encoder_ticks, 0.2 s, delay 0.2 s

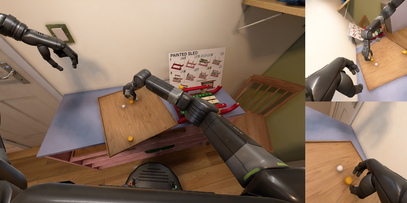R joints 67 -5 -68 60 58 -59 -3, 530 175 67, 0 0 -100, 49 87 0, 33, tips 15 23 124, 24 71 126, 6 70 125, -10 40 66, -22 39 59. L joints 73 60 -28 82 96 -104 -34, 466 398 334, -1 1 -100, -56 83 1, 36, tips 15 -21 124, 24 -72 126, 6 -72 125, -10 -40 66, -22 -40 59. Torso joints 294. Base. Head 3 49. Camera 90 7 579, 63 3 -78, 5 -100 0
2809,1986,1275,2728,2704,1372,2014,33,15,23,124,24,71,126,6,70,125,-10,40,66,-22,39,59,2884,2734,1724,2977,3144,868,1657,36,15,-21,124,24,-72,126,6,-72,125,-10,-40,66,-22,-40,59,294,0,0,2048,2082,2601

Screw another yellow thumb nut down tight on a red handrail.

2805,1984,1266,2721,2707,1384,2013,33,15,22,124,24,71,125,6,71,125,-10,41,66,-21,39,59,2884,2734,1724,2977,3144,868,1657,36,15,-21,124,23,-73,126,7,-72,125,-10,-40,65,-22,-40,59,294,0,0,2048,2082,2601
